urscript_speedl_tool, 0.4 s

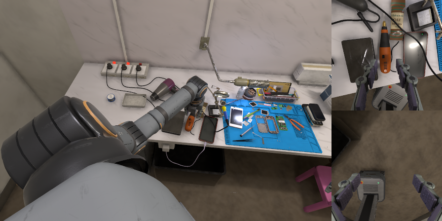R 592 666 126, 0 100 0, 63 0 -78, 106. L 129 705 532, 7 98 20, 95 0 -33, 42. Camera 804, 0 79 62, 100 0 0

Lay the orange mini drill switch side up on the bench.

speedl(in_tool([-0.001, -0.001, -0.001, 0.00, 0.00, 0.00]), a=5) # right
rq_move(0) # right
speedl(in_tool([-0.002, -0.012, 0.086, 0.00, 0.00, 0.00]), a=5) # left
rq_move(155) # left
